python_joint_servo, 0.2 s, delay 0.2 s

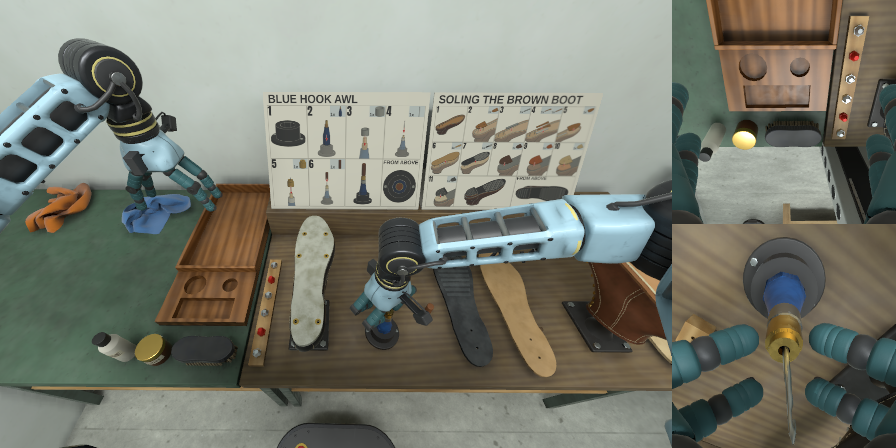R joints 94 35 -113 119 -98 70 137, 367 -90 94, 0 0 -100, -61 79 0, 25, tips 19 -20 109, 19 21 109, -19 20 109, -19 -20 109. L joints 78 55 -57 92 -96 113 -56, 497 313 286, 0 0 -100, 0 -100 0, 112, tips 19 66 131, 19 -66 131, -19 -66 131, -19 66 131. Torso joints 726. Base. Camera 133 2 625, 67 1 -74, 2 -100 0
right.servo_j([1.641, 0.613, -1.971, 2.082, -1.706, 1.230, 2.394])
right.gripper.move(0.025)
right.move_thumb(0.019, -0.020, 0.109)
right.move_index(0.019, 0.021, 0.109)
right.move_middle(-0.019, 0.020, 0.109)
right.move_ring(-0.019, -0.020, 0.109)
left.servo_j([1.363, 0.962, -1.002, 1.614, -1.681, 1.970, -0.975])
left.gripper.move(0.112)
left.move_thumb(0.019, 0.066, 0.131)
left.move_index(0.019, -0.066, 0.131)
left.move_middle(-0.019, -0.066, 0.131)
left.move_ring(-0.019, 0.066, 0.131)
torso.move(0.726)
base.move(0.000, 0.000, 0.000)

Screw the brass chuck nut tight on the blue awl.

right.servo_j([1.692, 0.580, -2.014, 2.128, -1.692, 1.198, 1.440])
right.move_thumb(0.019, -0.021, 0.109)
right.move_middle(-0.019, 0.021, 0.109)
right.move_ring(-0.019, -0.021, 0.109)
left.servo_j([1.367, 0.960, -1.000, 1.612, -1.679, 1.975, -0.975])
torso.move(0.724)
